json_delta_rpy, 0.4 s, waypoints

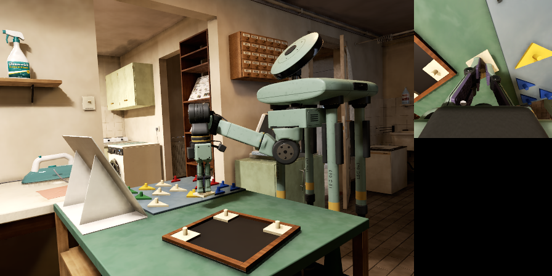R 675 8 73, 0 0 -100, -39 -92 0, 10. Base. Camera 1194 773 294, -58 -81 -6, -81 58 -5

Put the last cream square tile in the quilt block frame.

{"arm": {"position": {"x": 61.2, "y": 139.4, "z": -0.7}, "rotation": {"roll": 0.4, "pitch": -0.1, "yaw": 2.3}, "grip": 0.00}, "base": {"forward": 0.2, "left": -0.1, "turn_left": 0.0}}
